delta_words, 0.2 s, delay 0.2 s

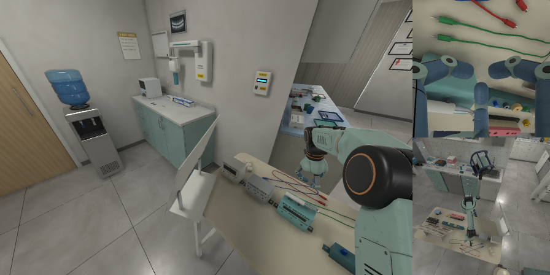R 486 513 433, 23 97 -9, 67 -22 -71, 20, tips 0 -18 133, 16 9 133, -15 9 133. Base. Camera 1521, 0 52 85, 100 0 0

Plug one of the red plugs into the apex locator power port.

R right 97 down 57 near 8 tipnear 7 cw 4 tipright 3 open 1t500500500i500500500m500500500 B500500500
